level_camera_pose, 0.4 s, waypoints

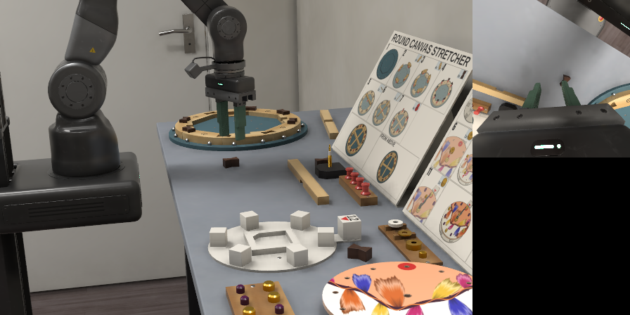R -27 399 1612, 0 100 1, -64 -1 77, 42. Base. Camera 488, -1 27 96, 100 5 0
R493600653500600501436499577042 B500500500

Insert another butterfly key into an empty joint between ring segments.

R507599618500600500430500572042
